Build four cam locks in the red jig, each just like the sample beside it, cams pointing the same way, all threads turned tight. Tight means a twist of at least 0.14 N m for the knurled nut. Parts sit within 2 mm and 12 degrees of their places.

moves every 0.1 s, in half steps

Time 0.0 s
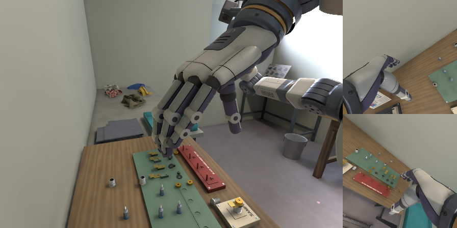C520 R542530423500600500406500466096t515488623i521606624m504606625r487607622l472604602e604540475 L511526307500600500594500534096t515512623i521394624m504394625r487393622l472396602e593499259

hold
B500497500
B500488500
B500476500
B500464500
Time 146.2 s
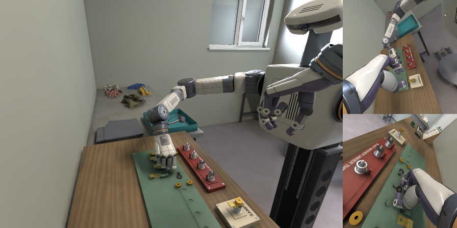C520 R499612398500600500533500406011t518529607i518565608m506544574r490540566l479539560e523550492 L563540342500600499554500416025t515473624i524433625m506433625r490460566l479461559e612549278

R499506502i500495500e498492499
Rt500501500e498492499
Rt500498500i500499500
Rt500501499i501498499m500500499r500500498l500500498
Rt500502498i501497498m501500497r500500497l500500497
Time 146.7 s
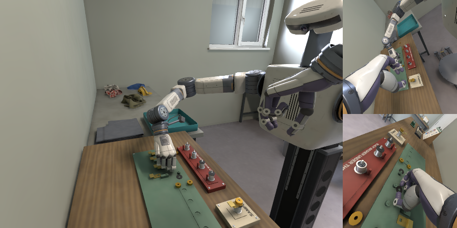C520 R499612398500600499533500406009t518529606i518563607m506544574r490540566l479539559e522549492 L563540342500600500554500416025t515473624i524433625m506433625r490460566l479461559e612550278

Rt500503499i500496499
Rm500500497r500500497l501500497
R500496500m500500497r500500497
R500486500m500500497l501501498
R500462500i501495498m500500497r500500497l500501498
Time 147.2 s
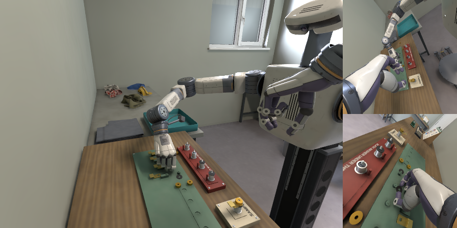C520 R499611398500600500533500406009t518530607i518563608m506544569r491540561l479539555e522548492 L563540342500600500554500416025t515473624i524433625m506433625r490460566l479461559e612550278

R501440502500498500500t500501499i501496499m500500497r499501498
R509420505500490500500i501497499m500500499
R522414510501480498500
R550436522501468498500m500500501r500501501l500500501e504472516
R575468535500462500500m500500501
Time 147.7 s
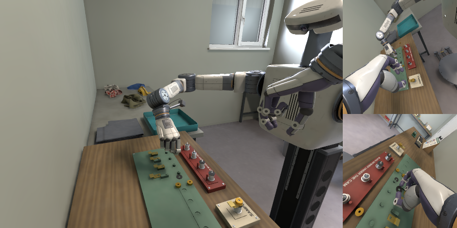C520 R503594400500600500545500410009t518530607i518563608m506544567r490541559l479540554e523542495 L563540342500600500554500416025t515473624i524433625m506433625r490460566l479461559e612549278

R592490544500464500500
R593502546500472500500
R577516538500482500500t500502499i500496498
R559526527t500503499i501494498m500500499r500500499l500501499e517506530
R533530515501498498500i501495498e510502517
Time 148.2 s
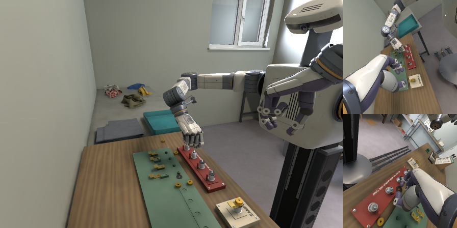C520 R524595410499600499562500422009t518530607i518562608m506544567r490541560l478540554e528542505 L563540342500600500554500416025t515473624i524433625m506433625r490460566l479461559e612549278

R513526506t500502498i501496498e504506507
R500516500t500502498i500496498m500500501l501500501
Rr500500501l501499501
hold
hold
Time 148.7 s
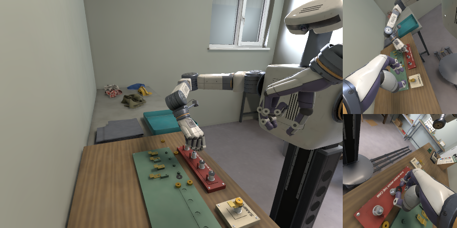C520 R525598411500600500562500422009t518530607i518562608m506544567r490541560l479540555e528543506 L563540342500600499554500416025t515473624i524433625m506433625r490460566l479461559e612549278

hold
R500506500499500502500
R500514500
R500518500498500501500
R498516499498502501500
R500512500500520500500
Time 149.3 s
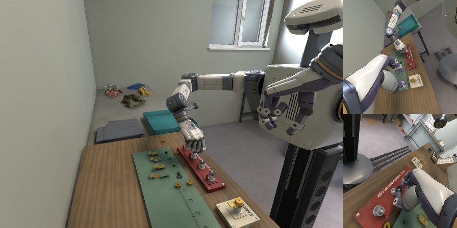C520 R525601411499600498562499422009t518530607i518562608m506544568r490541560l479540555e529544506 L563540342500600499554500416025t515473624i524433625m506433625r490460566l479461559e612549278

R502508499500530500500
R501504502500490500500
R499502504500446500500
R494504498500482500500e492500485
R493502494500540500500
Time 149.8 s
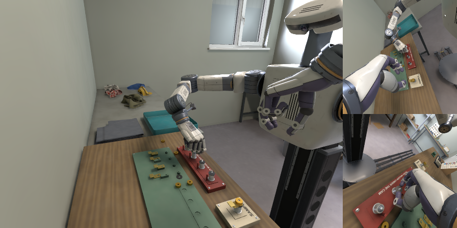C520 R525603411499600499567500426008t518530606i518563608m506544568r490541560l479540555e528545505 L563540342500600500554500416025t515473624i524433625m506433625r490460566l479461559e612549278

R501500498500514500500t499502499i501495497
R508500500498458499500i501494497m500500499r500501499l500500499
R505502497498486499500r500501498l500501499e494500490
R500502500500540500500m500500498
R498502506500514500500t500503498l500501499
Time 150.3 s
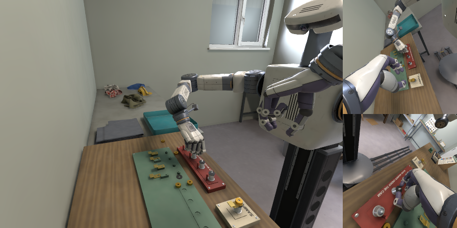C520 R525603410499600499559500419008t518530607i518562608m506544566r490542559l479541554e529544507 L563540341500600500554500416025t515473624i524433625m506433625r490460566l479461559e612550278

R498502506500458500500m500501498r500500499l500500499
R498504499501464498500
R497504495501510498500
R501504498500526500500e509492519
R503502503
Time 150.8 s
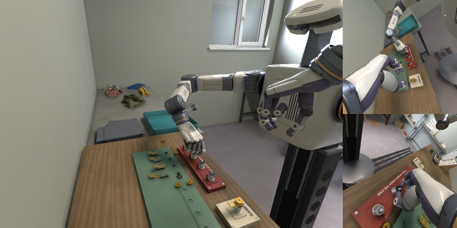C520 R525603410499600498564499423009t518530606i518562608m506545565r490542558l478541553e528545505 L563540342500600500554500416025t515473624i524433625m506433625r490460566l479461559e612550278

hold
hold
hold
hold
hold
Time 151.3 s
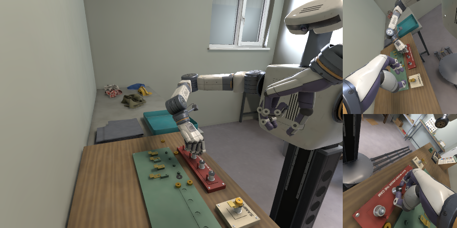C520 R525603410499600498563499422009t518530607i518562608m506545565r490542558l478541553e528545506 L563540342500600500554500416025t515473624i524433625m506433625r490460566l479461559e612550278

hold
hold
hold
hold
R500500500500502500500t500502499i501495498
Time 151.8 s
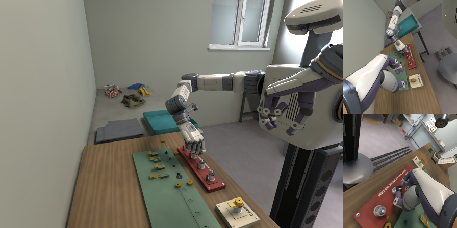C520 R525603411499600498563499422009t518530607i518562608m506545565r490542558l478541553e528545506 L563540342500600499554500416025t515473624i524433625m506433625r490460566l479461559e612550278

R500500500t500501500i500498500
R500494500t500499500i500501500
R500484500t500496500i500503500
R501466498t499494500i499506500
R497454495500502500500t499496500m500499502r500500502l500500502
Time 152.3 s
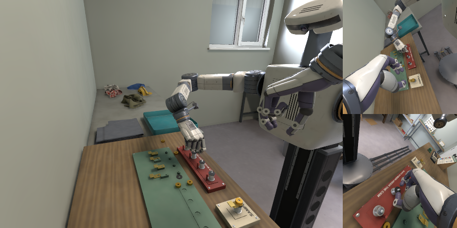C520 R525600410499600498562499422014t518526607i518565608m506545565r490542558l478541553e528544506 L563540342500600499554500416025t515473624i524433625m506433625r490460566l479461559e612550278

R491452487500512500500m500499505r500498503
R484460477500526500500i500501499m500499507r500497504l501498503
R479474465500542500500m500500506r500498504l501498503
R474488458500554500500m500500504r500500502l500499504e494478492
R473496455501562498500m500500503r500500502
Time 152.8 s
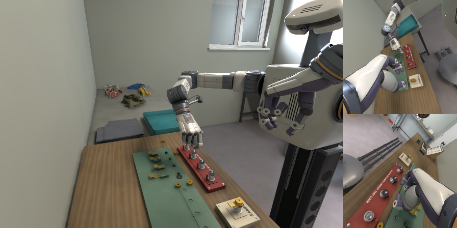C520 R521592404499600499540500408016t517525607i517568607m506544572r490539563l479539557e527539505 L563540342500600499554500416025t515473624i524433625m506433625r490460566l479461559e612550278

R471498455500564500500r500500502l500500502
R471500455498566499500
R471500455498566499500l501500501
R471500455498566499500r500501501
R473502455500566500500
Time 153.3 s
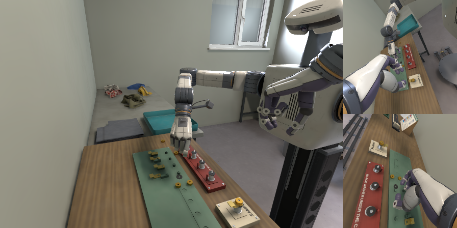C520 R513592393499600499484499401016t517525607i517568607m506544574r490540565l479539559e524535499 L563540342500600499554500416025t515473624i524433625m506433625r490460566l479461559e612550278

R472508457500566500500
R476518460500566500500
R481532470500566500500
R489542480498562499500e486522453
R494550492498550499500
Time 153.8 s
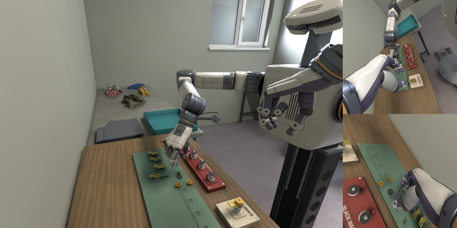C520 R508597384500600500435500424016t517525607i517568607m506544574r491540566l479539560e520538486 L563540342500600499554500416025t515473624i524433625m506433625r490460566l479461559e612550278

R499552498500536500500
R500554500500520500500
R500550500
R499542502
R499530502
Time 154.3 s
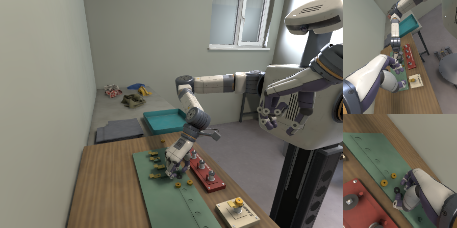C520 R508610384500600499423500437016t517525607i517568607m506544574r491540566l479539560e519546482 L563540342500600499554500416025t515473624i524433625m506433625r490460566l479461559e612550278

R500516500
hold
hold
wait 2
R500500500502500501500t501505500i501495501
R502502499
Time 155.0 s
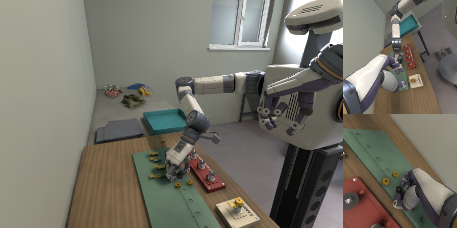C520 R508612384500600500423500436013t517527607i518566608m506544574r491540566l479539560e519547482 L563540342500600499554500416025t515473624i524433625m506433625r490460566l479461559e612550278

R502504499i500495500
R502506499t500502500i500495500
Rt500502500i501495500
R500506500501500498500t500498500i500499500
Rt500501498i500498498m500500498r500500499l500500499
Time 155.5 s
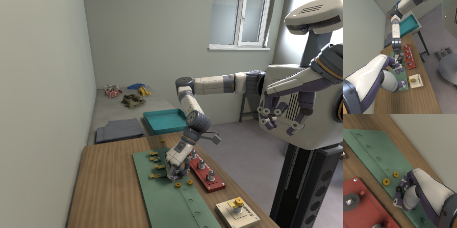C520 R508612383500600500423500437009t518529607i518562608m506544574r491540566l479539560e519547481 L563540342500600499554500416025t515473624i524433625m506433625r490460566l479461559e612550278

Rt500502498i500497498m500500497r500500497l500500497
Rt500504498i500496499m500500497
R501502502t500503499m500500497r500500497l501500497
R501494502m500500497r500500497l501500498
R500482500m500500497l500500498
